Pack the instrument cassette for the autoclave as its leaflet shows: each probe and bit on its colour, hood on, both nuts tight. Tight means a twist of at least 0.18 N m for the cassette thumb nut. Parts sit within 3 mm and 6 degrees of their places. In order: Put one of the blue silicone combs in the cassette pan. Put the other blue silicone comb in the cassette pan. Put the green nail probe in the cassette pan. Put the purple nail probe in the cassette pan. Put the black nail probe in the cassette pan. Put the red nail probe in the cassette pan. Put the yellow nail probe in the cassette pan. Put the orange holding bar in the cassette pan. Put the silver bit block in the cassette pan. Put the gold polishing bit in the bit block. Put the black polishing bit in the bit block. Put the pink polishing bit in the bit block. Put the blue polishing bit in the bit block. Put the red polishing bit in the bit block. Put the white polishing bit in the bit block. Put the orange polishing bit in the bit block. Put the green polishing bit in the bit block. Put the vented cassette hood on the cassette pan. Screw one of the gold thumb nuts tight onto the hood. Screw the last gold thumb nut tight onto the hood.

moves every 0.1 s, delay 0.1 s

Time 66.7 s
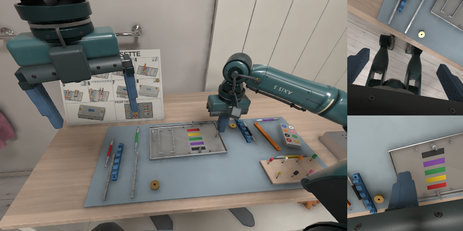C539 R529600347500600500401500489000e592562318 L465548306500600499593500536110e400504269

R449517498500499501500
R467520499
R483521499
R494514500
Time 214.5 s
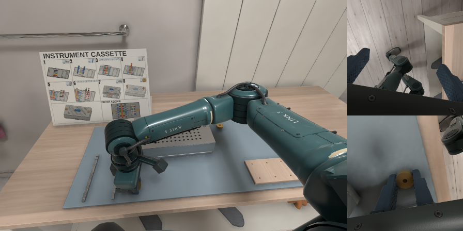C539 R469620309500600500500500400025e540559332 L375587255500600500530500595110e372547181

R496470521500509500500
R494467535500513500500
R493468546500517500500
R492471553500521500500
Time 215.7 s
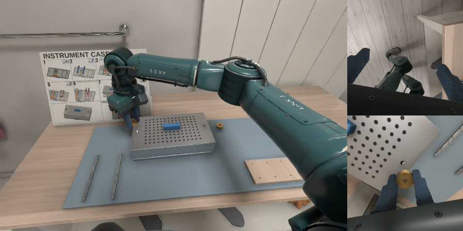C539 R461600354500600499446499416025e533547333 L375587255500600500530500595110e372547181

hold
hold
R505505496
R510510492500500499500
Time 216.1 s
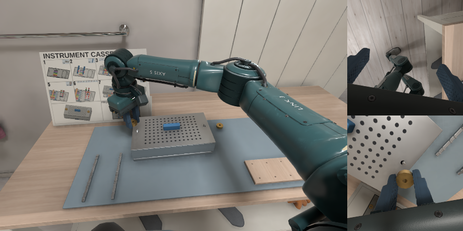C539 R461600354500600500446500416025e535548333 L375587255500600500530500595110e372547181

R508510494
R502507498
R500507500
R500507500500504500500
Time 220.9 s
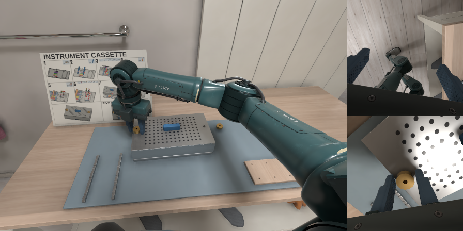C539 R464606352501600500600499494033e536558332 L375588255500600500530500595110e372547181

R500500500499444500500
R500500500500445500500
R500500500500444500500
R500500500500444500500
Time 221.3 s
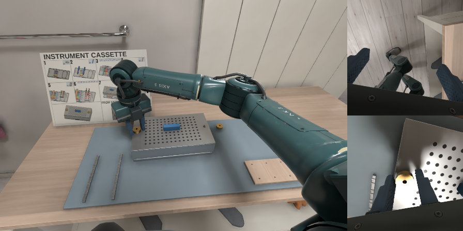C539 R464606352501600500571499571033e536556332 L375588255500600500530500595110e372547181

R500500500500444500500
R500499500500444500500
R500499500499444500500
R500500500499444500500
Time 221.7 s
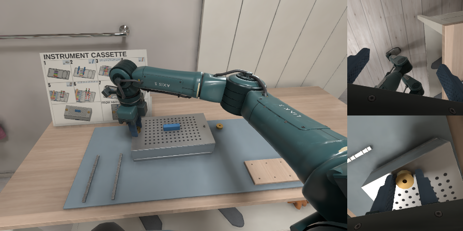C539 R464606352501600500494500600033e536554333 L375588255500600500530500595110e372547181

R500500500500444500500
R500500500500444500500
R500500500500444500500
R500500500500444500500
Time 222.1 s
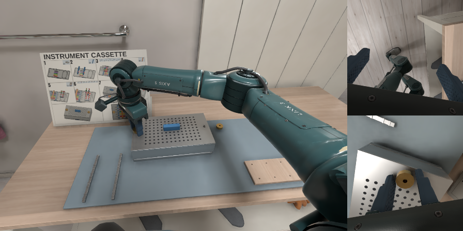C539 R464606352501600500421500561033e536552333 L375588255500600500530500595110e372547181

R500500500499445500500
R500500500499444500500
R500500500500444500500
R500500500500444500500
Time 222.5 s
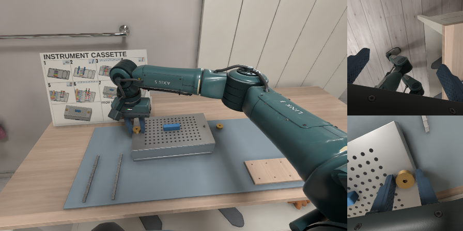C539 R464606352501600500402501482033e537551333 L375588255500600500530500595110e372547181

R499500500500444500500
R499500501500448500467
R500500500500468500500
R501500500500488500500
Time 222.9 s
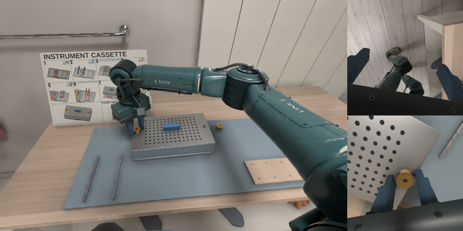C539 R464606352500600500436500423026e536550333 L375588255500600500530500595110e372547181

R501500500
R501500500500504500500
R501500500500524500500
R501500500500546500500
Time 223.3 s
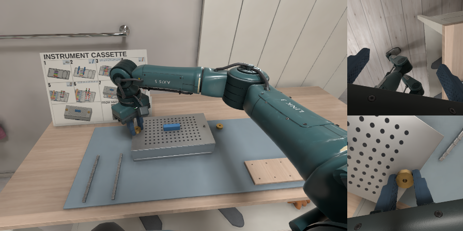C539 R464606352500600500427500432025e537550333 L375588255500600500530500595110e373547181

R501500500500555500500
R500500500500556500500e500507499
R500500500500557500500
R500500500500557500500
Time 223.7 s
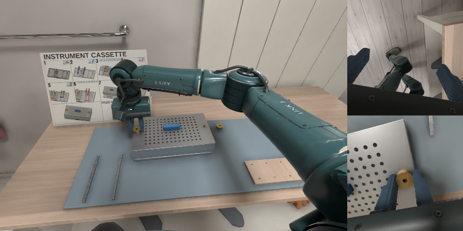C539 R464606352500600500400500509025e536552333 L375588255500600500530500595110e372547181

R500501500500556500500
R500501500500556500500
R499501500500556500500
R499501500500557500500
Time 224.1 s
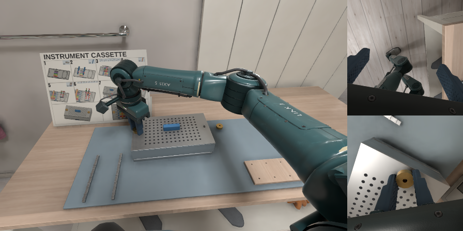C539 R464606352500600500441500581025e536554333 L375588255500600500530500595110e372547181

R499501500500556500500
R499501500500557500500
R499501501500556500500
R499501501500556500500
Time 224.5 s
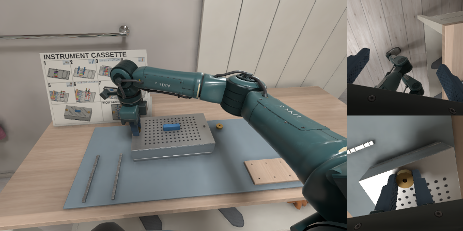C539 R464606352500600500522500597025e536555333 L375588255500600500530500595110e372547181

R499501501500556500500
R499501501500557500500
R499501501500557500500
R499501501500556500500
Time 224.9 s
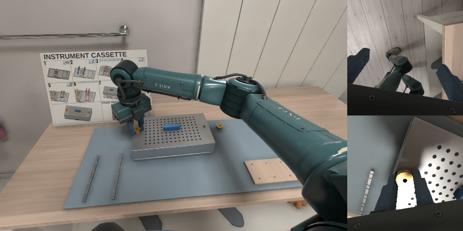C539 R464606352500600500588500547025e536557332 L375588255500600500530500595110e372547181

R499501502500556500500
R500501502500557499500
R500501502500557499500e498507498
R500501502500557500500
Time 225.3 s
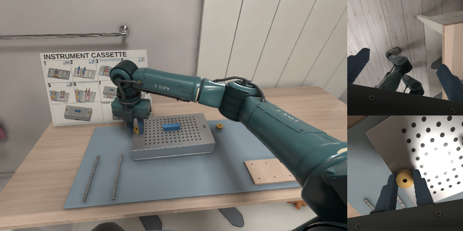C539 R464606352500600500594500465025e536559332 L375587255500600500530500595110e372548181

R500501502500556499500
R501501501500556499500
R501501501500556500500
R501501501500553499500
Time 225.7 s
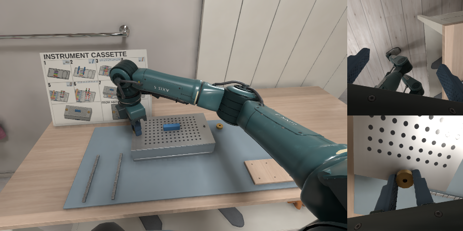C539 R464606352500600500536500407025e535562331 L375587255500600500530500595110e373547181

R501501501500533499500
R501501501500512500500
hold
hold
